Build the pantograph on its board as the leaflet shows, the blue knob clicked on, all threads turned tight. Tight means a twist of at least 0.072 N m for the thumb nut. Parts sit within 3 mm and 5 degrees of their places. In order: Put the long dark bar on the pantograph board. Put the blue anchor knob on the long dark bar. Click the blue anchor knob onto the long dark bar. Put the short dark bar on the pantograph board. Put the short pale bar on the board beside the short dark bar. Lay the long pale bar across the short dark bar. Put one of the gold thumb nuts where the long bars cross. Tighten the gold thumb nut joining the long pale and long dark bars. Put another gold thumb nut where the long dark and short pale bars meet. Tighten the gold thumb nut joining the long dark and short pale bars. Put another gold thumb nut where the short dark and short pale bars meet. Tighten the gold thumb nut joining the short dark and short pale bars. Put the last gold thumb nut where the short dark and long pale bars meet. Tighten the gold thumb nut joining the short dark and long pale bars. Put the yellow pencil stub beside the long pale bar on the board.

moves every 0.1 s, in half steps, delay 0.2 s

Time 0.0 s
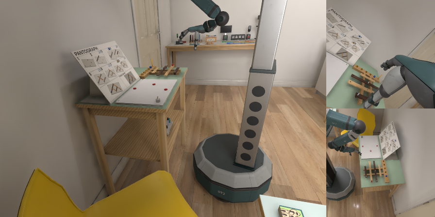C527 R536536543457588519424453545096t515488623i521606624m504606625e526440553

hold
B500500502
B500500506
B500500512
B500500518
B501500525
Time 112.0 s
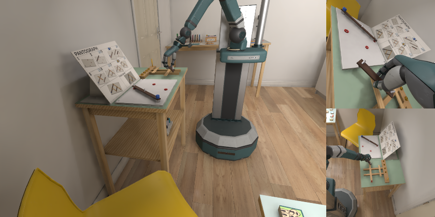C527 R504571544492600504409494460015t515534625i521565627m504564627e592457576

R464502390499484502500
R465500391500484500500
R467500392500486500500
R467502392499486502500
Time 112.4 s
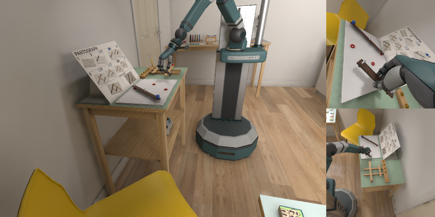C527 R495571518492600503415495447015t515534625i521565627m504564627e585464567

R469512399499488502500
R472522412499490502500
R482536443499494502500
R493546476
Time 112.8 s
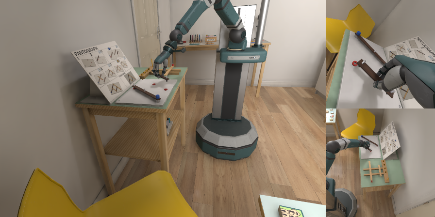C527 R490574500491600503420494441015t515534625i521565627m504564627e578473557

R501532493
R501512498
hold
hold
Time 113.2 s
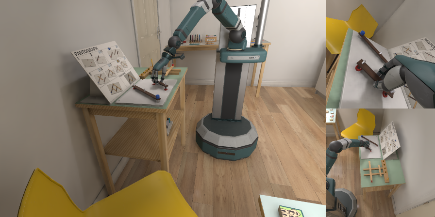C527 R489580497491600502420494440015t515534625i521565627m504564627e575478554

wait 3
R499498502503498500500
R497498503
R497502503
R499504502
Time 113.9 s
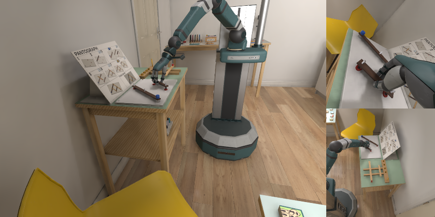C527 R489580497491600503421494439015t515534625i521565627m504564627e575478554

R498504499
R500504500
R500506500
R500508500
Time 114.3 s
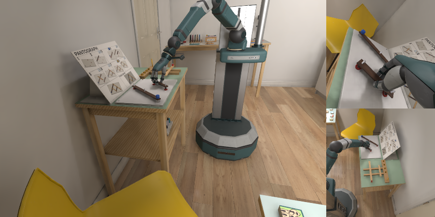C527 R488581498491600503421494439015t515534625i521565627m504564627e575478554

hold
R500502500
hold
hold
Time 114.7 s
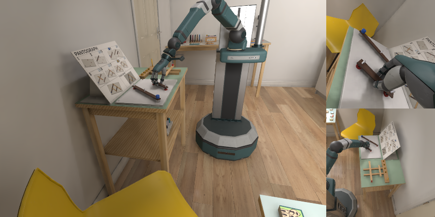C527 R488582498491600503421494439015t515534625i521565627m504564627e574479554

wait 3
Rt500501500i500497500m500496499
Rt501500500i500499500m500499500
Rt500498500i500502500m500502500
Rt500497499i500505499m500505499
Rt500490499i500510499m500510499
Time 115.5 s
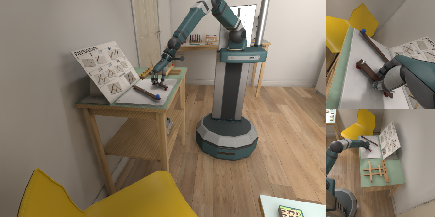C527 R488582498491600503421494439018t515531626i521565627m504564627e574479554

Rt500489499i500508499m500510499
Rt500493499i500504499m500504499
Ri500499499
Rm500497500
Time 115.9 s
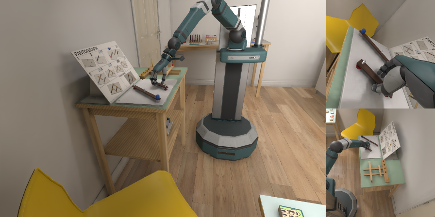C527 R488582498491600503421494439036t515522625i521573626m504574626e574479554

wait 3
R500494500
R500486500
R500476500
R500466500
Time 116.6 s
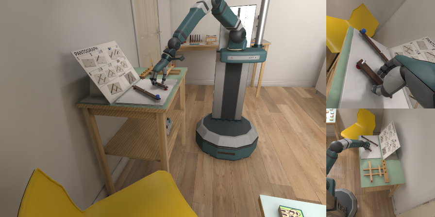C527 R488581498491600503421494439034t515522624i521572625m504571626e575478554

R500460500
R502458501
R500466500
R500484500
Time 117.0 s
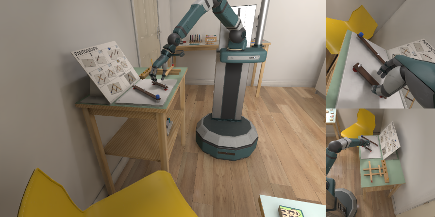C527 R488573498491600503421494439034t515522624i521572625m504571626e577475556

hold
R500500500
hold
hold
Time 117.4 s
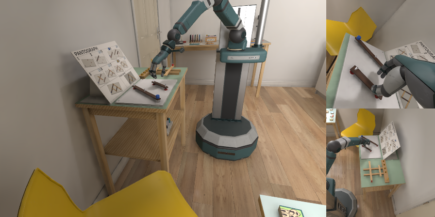C527 R488571498491600503421494439034t515522624i521572625m504571626e578474556

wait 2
R497500529501504498500t500498500i501501500m500502499
R494500560500510497500
R494498586498516499500
R493498600498520499500i500501500
R490498609498522496500
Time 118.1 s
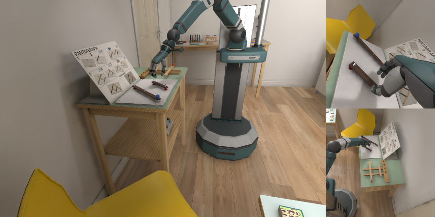C527 R487571508492600503417495445037t515521624i521572625m504573625e579471561

R488498612498522496500
R488498612500522497500
R491498612498522496500
R489496613498524496500
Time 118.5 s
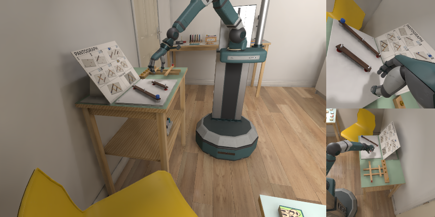C527 R486570528494600503410496457037t515520624i521573625m504573625e580467570

R489498613498524496500
R489498613498524499500
R489498613498524499500
R489498613500524497500
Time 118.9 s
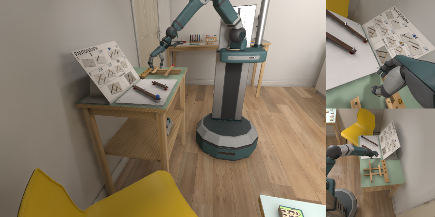C527 R484570551497600502403498474037t515520624i521573625m504573625e580464578

R489498613498524496500
R490502609498524499500
R493508600498522499500
R495524571498514499500
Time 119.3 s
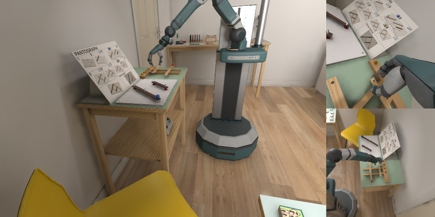C527 R482570574499600500400499492037t515520624i521573625m504573625e580464586

R497536539500508500500
R499530517
hold
hold
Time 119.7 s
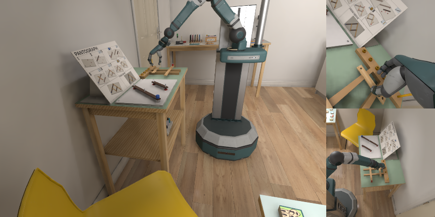C527 R480575586500600499400500501037t515520624i521573625m504573625e577466590

hold
hold
hold
hold
R500518497
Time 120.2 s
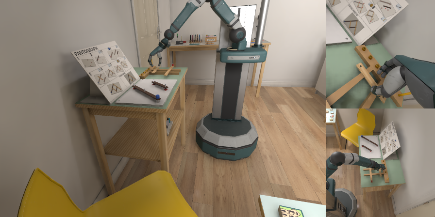C527 R480576587499600500400499501037t515520624i521573625m504573625e577466590

R500538497
R500544500
R500536500
R500520500
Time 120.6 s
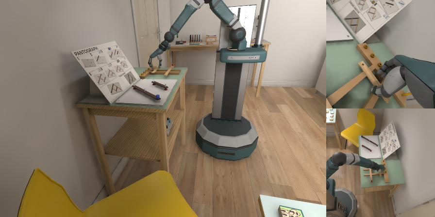C527 R480582587500600500400500501037t515520624i521573625m504573625e574469590

R500508500
hold
hold
Rt507506501i500501500m500496501
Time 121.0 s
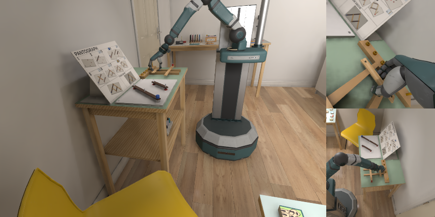C527 R480585587499600500400499501037t515520624i521573625m504573625e572470590

Rt506506501m500494499
Rt506509500m500494499
Rt504511499m500493498
Rt503511499m500494499
Rt502511498m500494499
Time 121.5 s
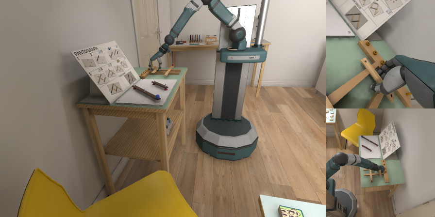C527 R480585587499600500400499501028t521527625i521574625m504567624e572470590

Rt502511498m500494499
Rt502513496m501494498
Rt502513496m501494498
Rt502512496i500499500
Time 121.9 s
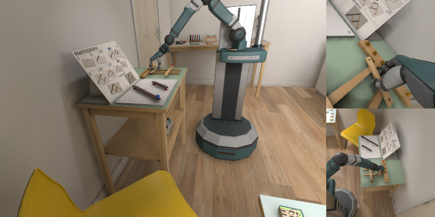C527 R480584587499600500400499501015t525538624i521574625m503562624e572470590

Rt501512496i500497500
Rt501512496i500494500
R500496500t501512496i500492499
R500472500
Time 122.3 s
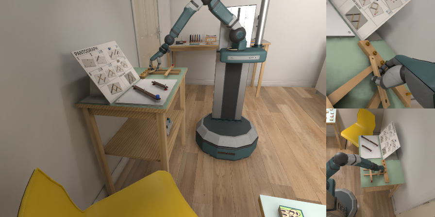C527 R480584587499600500400499501011t529543622i521577626m504561624e572470590

R503448503
R517436517500502500500
R534440534500506500500
R554462555502510501500
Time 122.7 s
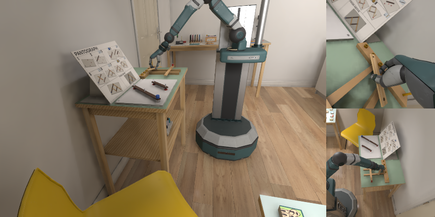C527 R481577587499600500400499501007t533545622i521575626m504560623e578465590

R566486568502512501500
R573500575502514501500
R574502577502514501500
R574502577504516501500
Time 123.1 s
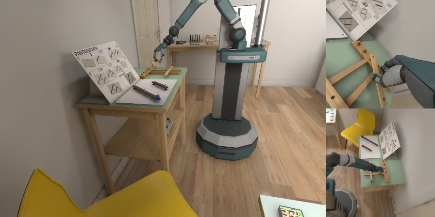C527 R493571599498600501400498509007t533545622i521575626m504560623e588458594

R573502578504516501500
R573502578503518500500
R573500578503518500500
R571500577504518501500
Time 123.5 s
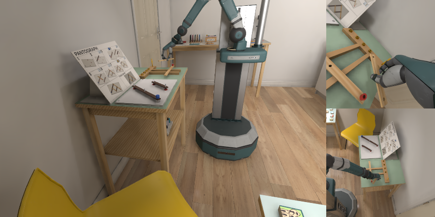C527 R508571615497600503402496520007t533545622i521575626m504560623e598454598

R568502572504518501500
R557502560502516501500
R541500547502514501500
R524500528
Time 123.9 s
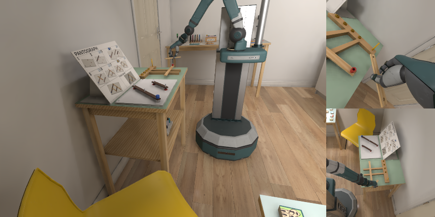C527 R523571631496600505406494535007t533545622i521575626m504560623e605451600

R510500513501502498500
hold
hold
hold
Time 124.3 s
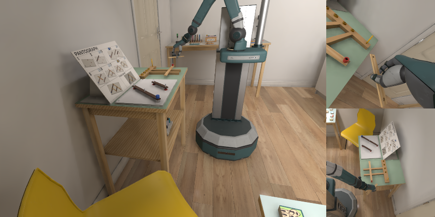C527 R527571634496600506407494537007t533545622i521575626m504560623e606451601

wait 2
B502500500
B506500500
B513500500
B520500500
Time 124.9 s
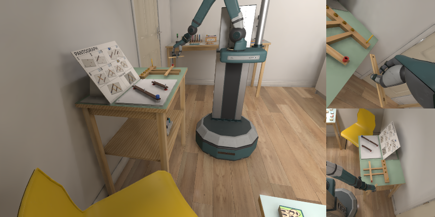C527 R526571634496600506407494537007t533545622i521575626m504560623e606451600

B528500501
B534500501
B540500501
B546500501
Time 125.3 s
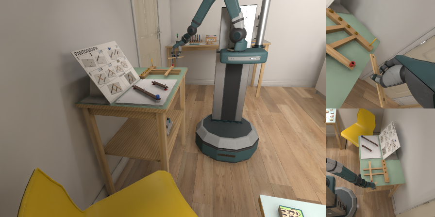C527 R523571623496600506407494537007t533545622i521575626m504560623e603451589

B552500501
B557500501
B561500501
B564500502
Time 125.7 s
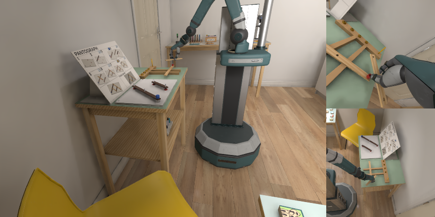C527 R519571605496600506407494537007t533545622i521575626m504560623e597451568

B568500502
B570500502
B573500502
B573500502
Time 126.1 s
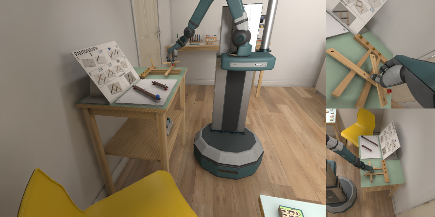C527 R511571577496600506407494537007t533545622i521575626m504560623e590451541

B574500502
B574500501
B573500501
B572500502
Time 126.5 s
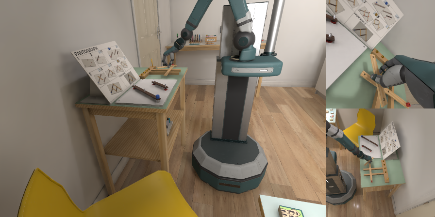C527 R502571542496600506407494536007t533545622i521575626m504560623e582451510

B570500502
B567500502
B563500501
B558500501
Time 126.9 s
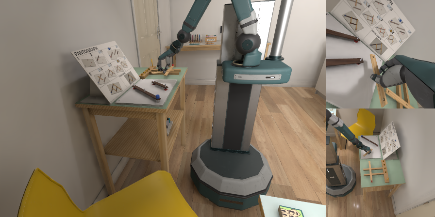C527 R496571516496600506407494536007t533545622i521575626m504560623e575451481

B554500501
B549500501
B543500501
B537500501
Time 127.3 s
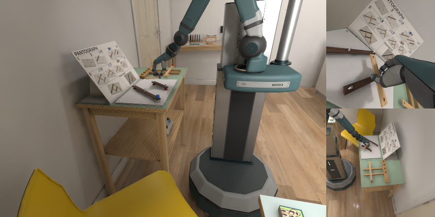C527 R489571492496600506407494536007t533545622i521575626m504560623e569451458

B531500501
B525500501
B518500500
B510500500
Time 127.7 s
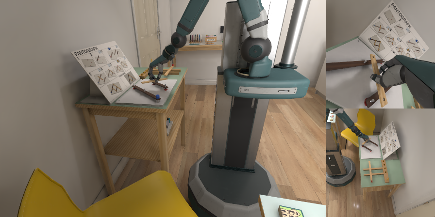C527 R486571477496600506407494535007t533545622i521575626m504560623e566451445

hold
hold
hold
hold
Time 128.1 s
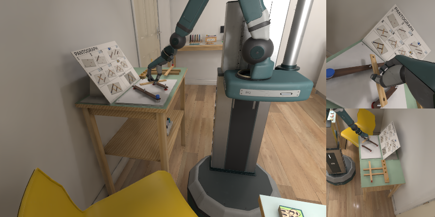C527 R485571474496600506407494535007t533545622i521575626m504560623e565451442

hold
hold
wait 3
R504510508500502497500
R506520518499502494500
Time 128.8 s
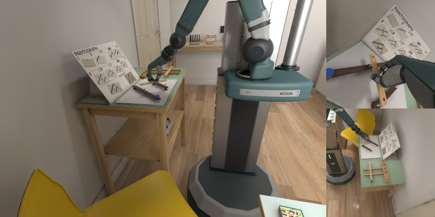C527 R485571474496600506407494535007t533545622i521575626m504560623e565451442

R506526521499502494500
R506522518499502494500
R504512511
R502504504
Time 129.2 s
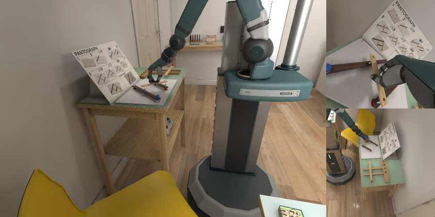C527 R486575477500600506407498537007t533545622i521575626m504560623e562453445

hold
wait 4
R502502501
R502504501
R502506501
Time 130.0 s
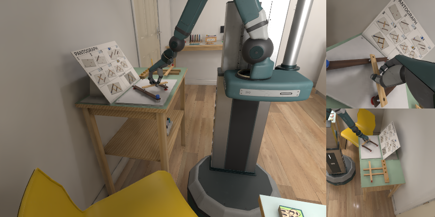C527 R486576478501600506407499537007t533545622i521575626m504560623e561453445

R500504500
R500504500
R500506500
R500506500
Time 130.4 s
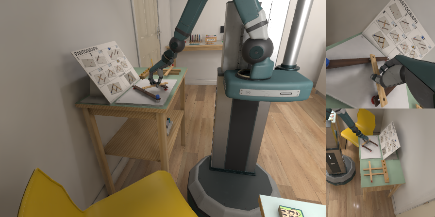C527 R487577478501600506407499537007t533545622i521575626m504560623e560453446

R500504500
hold
hold
hold
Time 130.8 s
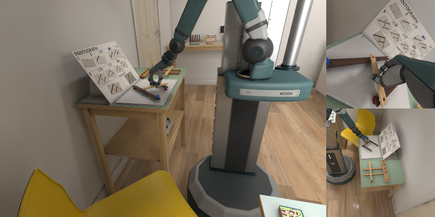C527 R487579478501600506407499537007t533545622i521575626m504560623e560454446

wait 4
R500506500
R500512500
R500514500
R500512500
hold
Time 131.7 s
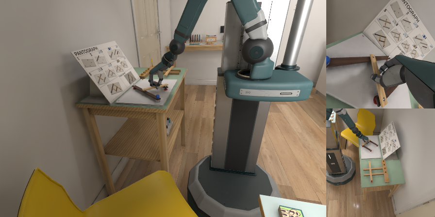C527 R487581478501600506407499537007t533545622i521575626m504560623e558455447

R500502500
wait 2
Rt498490502i500507500m500504499
Ri500508500
Rt497489502i499509500m501504499
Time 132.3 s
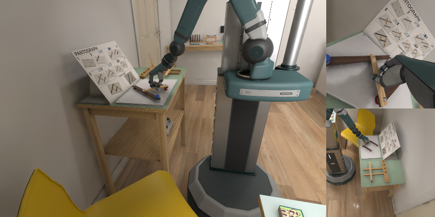C527 R487581478501600506407499537007t533545622i521575626m504560623e557455447

Rt497488502i500506500m501505500
Rt496494502i500501500m500505502
Rt496498501m499503502
Rt497502500m499500502
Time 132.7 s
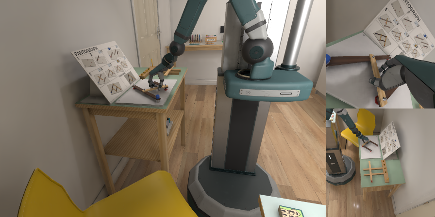C527 R487581478501600506407499537030t529530625i521584626m505567623e557455447

Rm500500501
hold
Rt499501500m500500501
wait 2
R500480500
R500460500
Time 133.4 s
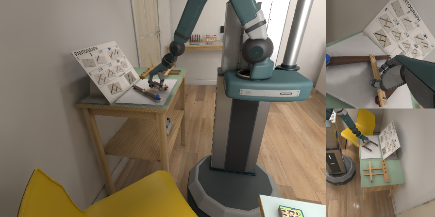C527 R487581478501600506407499537028t526532625i521583626m504567625e557455447

R500448500
R500448500
R500466500
hold
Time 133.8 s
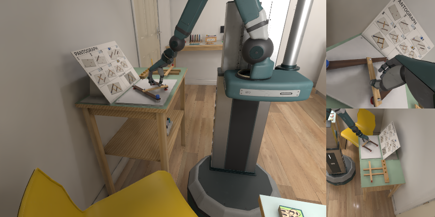C527 R487573478501600506407499537027t526533625i521583626m504567626e565451443

hold
hold
hold
hold
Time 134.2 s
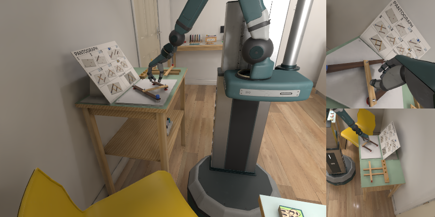C527 R487570478501600506407499537027t526533625i521583626m504567626e566451443

hold
B499500501
B494500501
B485500500
B476500499
B468500499
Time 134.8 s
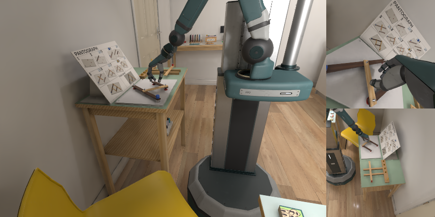C527 R487570479501600506407499537027t526533625i521583626m504567626e567451446

B461500500
B454500500
R500500503 B448500500
B443500499
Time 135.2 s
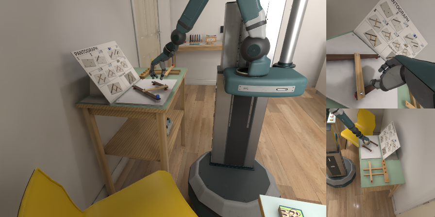C527 R491570496501600506407499537027t526533625i521583626m504567626e570451461

B438500499
B433500499
B431500500
B429500500
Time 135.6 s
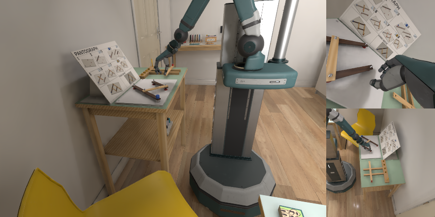C527 R496570518501600506407499537027t526533625i521583626m504567626e577451487

B427500500
B427500499
B428500499
B429500499
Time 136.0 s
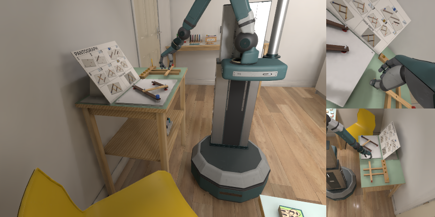C527 R504570548501600506407499537027t526533625i521583626m504567626e584451516

B432500500
B436500500
B440500500
B445500499
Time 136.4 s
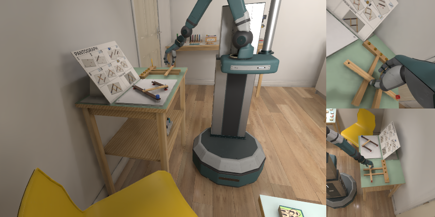C527 R511570577501600506407499537027t526533625i521583626m504567626e591451545

B451500499
B457500500
B464500500
B472500500
